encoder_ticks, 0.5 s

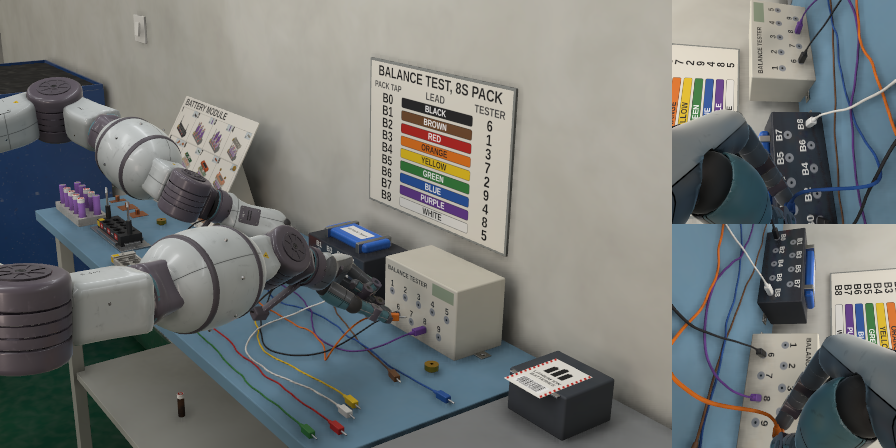R joints -36 101 66 101 56 -24 -22, 851 -551 108, 65 -46 -61, 63 78 8, 0, tips 20 45 153, 24 71 155, 9 56 78. L joints 136 8 -105 93 32 -70 35, 872 -181 111, 66 44 -61, -60 79 -8, 0, tips 18 -47 153, 24 -72 156, 9 -56 78. Torso joints 276. Base. Camera -26 -1702 763, 53 78 -32, 83 -56 0
1637,3200,2798,3197,2690,1780,1802,0,20,45,153,24,71,155,9,56,78,3596,2139,854,3101,2417,1253,2443,0,18,-47,153,24,-72,156,9,-56,78,276,0,0,2048

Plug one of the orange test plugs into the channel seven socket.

1612,3224,2799,3124,3283,1846,1154,0,24,62,147,27,54,148,9,56,78,3584,2165,845,3100,2392,1438,2368,0,23,-70,145,28,-48,147,9,-56,78,277,0,0,2048
